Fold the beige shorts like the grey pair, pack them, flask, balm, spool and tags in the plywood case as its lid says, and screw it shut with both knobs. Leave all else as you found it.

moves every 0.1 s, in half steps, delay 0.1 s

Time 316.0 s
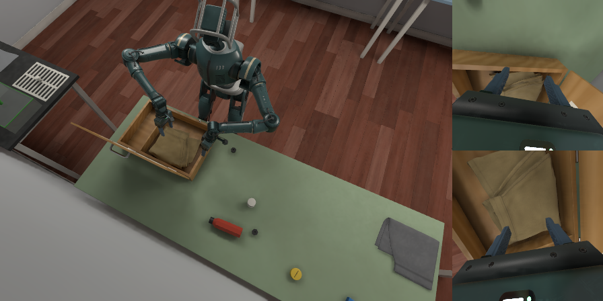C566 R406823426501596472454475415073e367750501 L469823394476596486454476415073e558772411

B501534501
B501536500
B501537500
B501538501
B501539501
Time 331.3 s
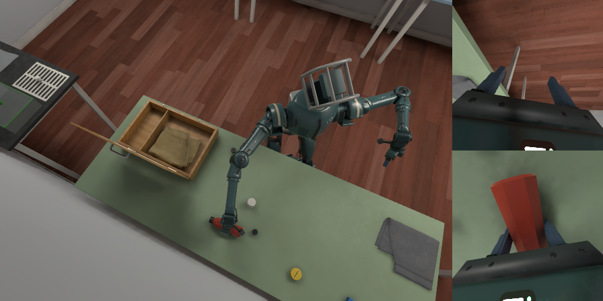C566 R497858290497600492462492408059e511789368 L737835384521595478573500569089e747788468

R507428508
R514424512500506500500
R524424516500512500500
R540426521500518500500
R557430528500522500500e483456526
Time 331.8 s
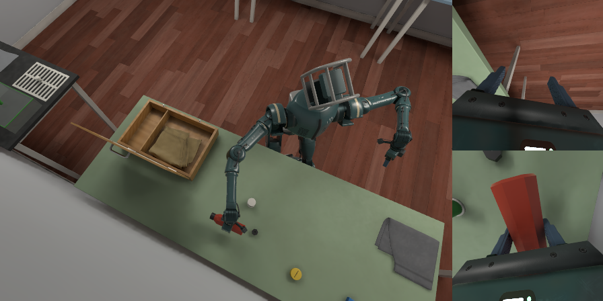C566 R501838293496600492456491411059e506778373 L737835384521595478573500569089e747788468

R568440531500524500500
R576452529502524499500
R575470527502522499500
R572484523500522500500
R572490522500522500500
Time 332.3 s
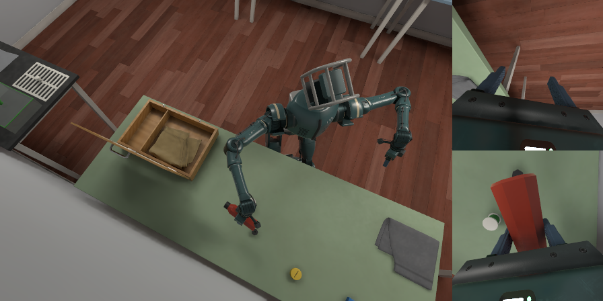C566 R520826300494600493438491422059e504771377 L737835384521595478573500569089e747789468

R576492520500522500500
R577492520500522500500
R577492520502522499500
R577494520501524497500e524480484
R579496517499524498500
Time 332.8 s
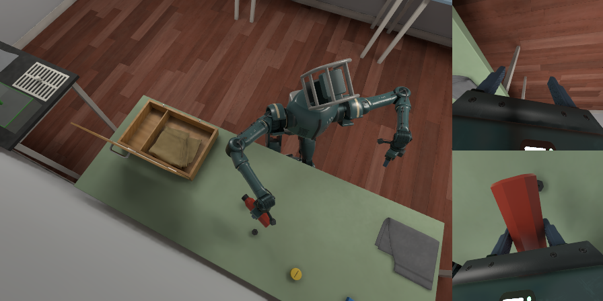C566 R541824306493600495423491437059e509767374 L737835384521595478573500569089e747789468

R583494518500522500500
R585494517500522500500
R587496517500522500500
R587498517500522500500
R591498516500522500500e554482473
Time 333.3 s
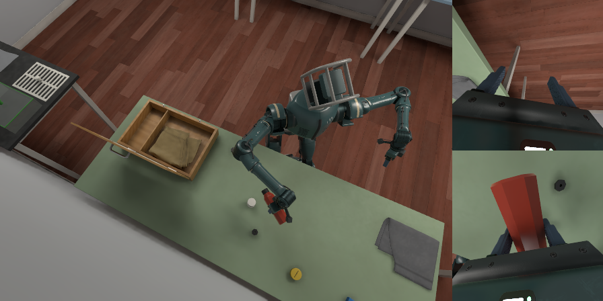C566 R564823311492600496411491455059e519763368 L737835384521595478573500569089e747789468

R592496513500522500500e561482473
R594496513500522500500e565484473
R596498512499522498500e568488475
R592498511499522498500e569490479
R583498510500520500500
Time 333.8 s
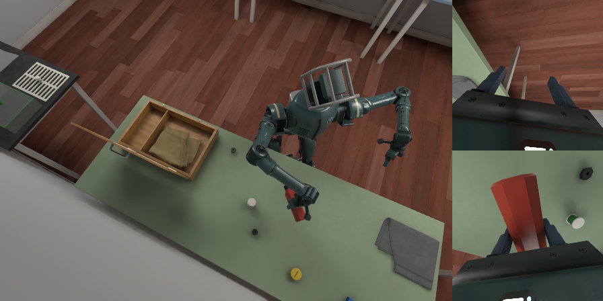C566 R591822314491600498404491475059e538759361 L737835384521595478573500569089e747789468

R567498506500514500500
R547500504500510500500
R524500503
hold
hold
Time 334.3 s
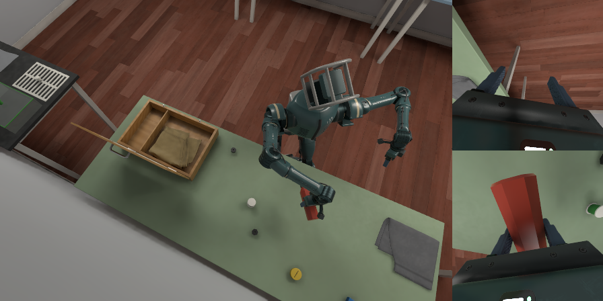C566 R604822316491600499402491485059e547759358 L737835384521595478573500569089e747789468

hold
hold
B500500498
B500501492
B500503484
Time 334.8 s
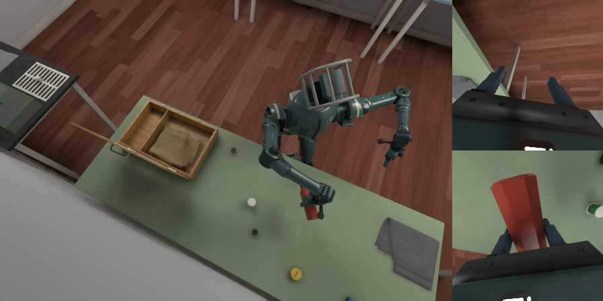C566 R603822316491600499401491486059e546759359 L736835383521595478573500568089e748789466

B500505476
B500506468
B500507460
B500509453
B500510446
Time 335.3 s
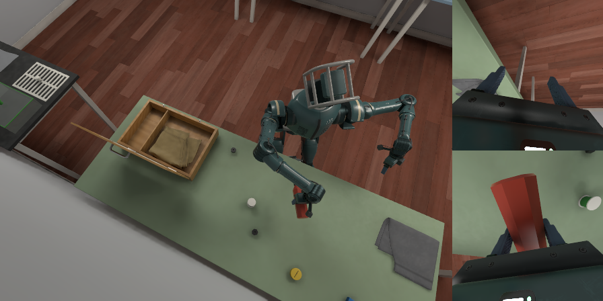C566 R587822320491600500400491501059e538759370 L729835365517595475583500556089e752789449

B500511440
B500512435
B501513430
B501513426
B501514423
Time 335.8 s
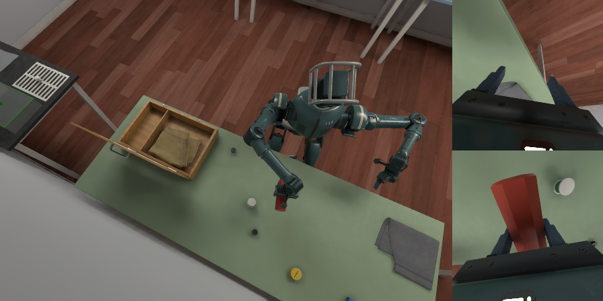C566 R561822332491600503404491528059e527759392 L710835338510595471595500532089e755789414

B500515421
B500515419
B501515419
B501515419
B501514420
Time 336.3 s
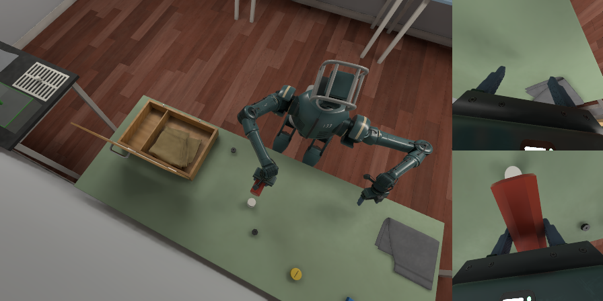C566 R538822352492600505416491553059e522759421 L683835316502595470600500505089e746789373

B501514422
B501514425
B500513429
B500512433
B500511438
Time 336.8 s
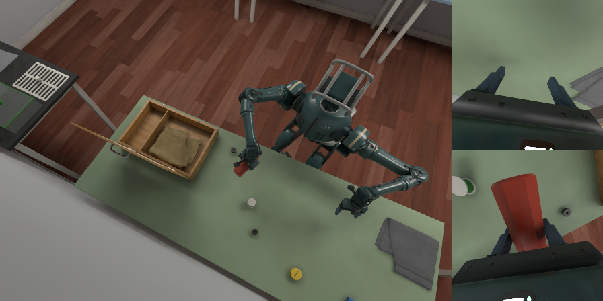C566 R521822377494600507434491574059e526759449 L651835303493595470597500477089e726789340

B501510444
B500509451
B500508458
B500507465
B500505472
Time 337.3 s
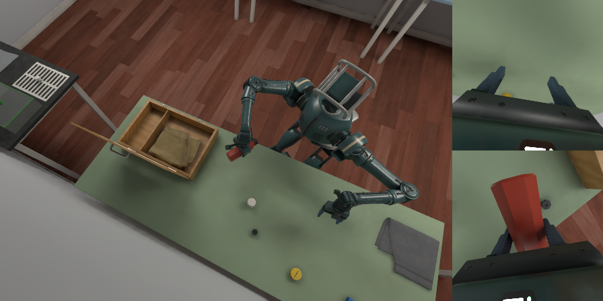C566 R515822396495600508448491585059e532759465 L629835299488595472591500460089e710789322

B500503481
B500502489
hold
hold
hold
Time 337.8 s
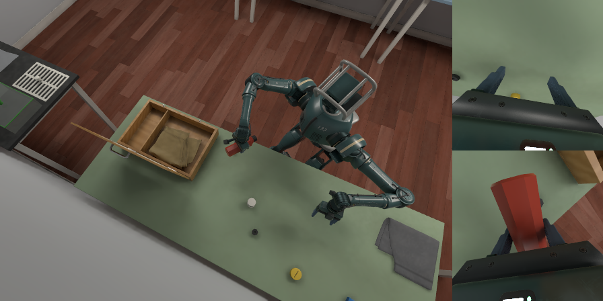C566 R514822400496600508452491587059e534759468 L624835299487595472590500456089e706789318

hold
L494502487
L485504471
L476508455
L469510442
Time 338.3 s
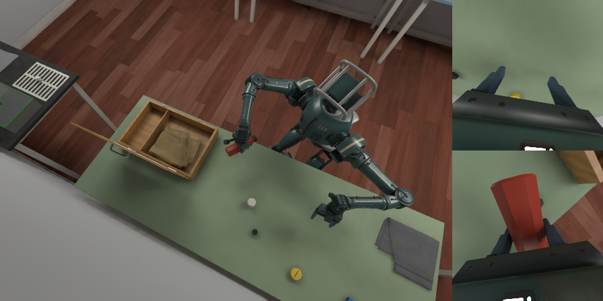C566 R514822400496600508452491587059e534759468 L621836293487595473590500456089e702789316

L465510434
L463512428
L460512425
L460512425
L460512427
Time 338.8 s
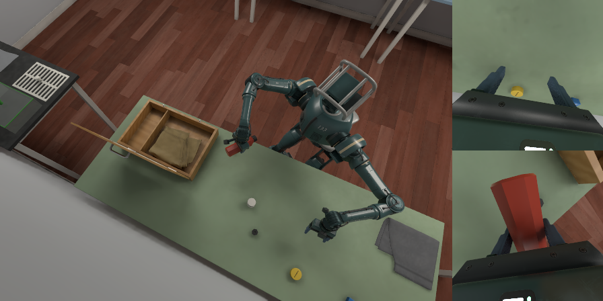C566 R513822400496600508452491587059e534759468 L610839273487595473590500456089e690791309

L460512427
L462512424
L462512424501498502500
L460512427
L461512428e433500487
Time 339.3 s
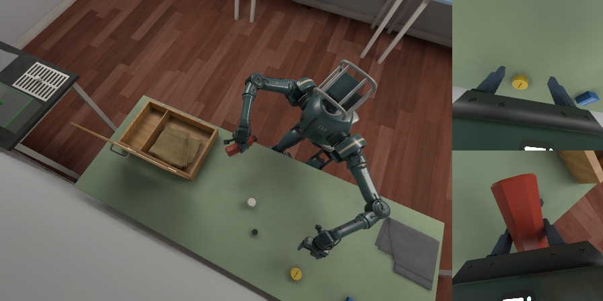C566 R513822400496600508452491587059e534759468 L599843251487595473590500457089e673794303

L461510430e428498491
L465508435e430506497
L474508451e441504498
L483506466e456504501
L490502482e477502501
